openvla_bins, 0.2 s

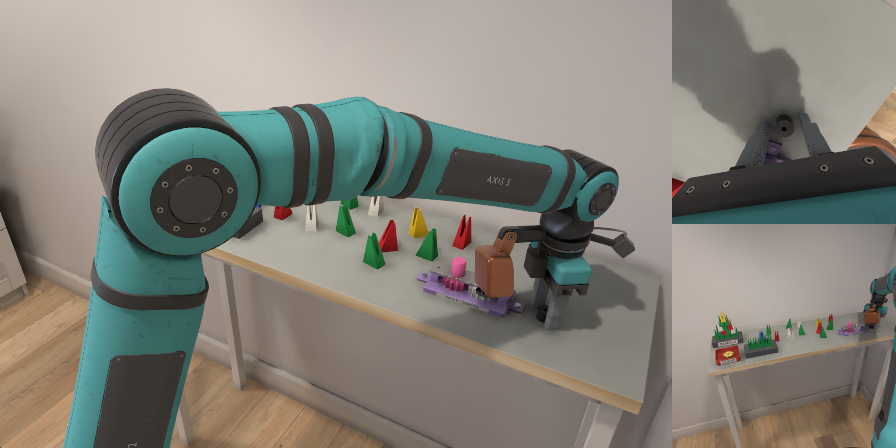R 335 138 871, 1 85 52, 7 52 -85, 44. Camera 587, -1 -86 -52

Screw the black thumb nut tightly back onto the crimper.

128 128 128 128 128 128 30
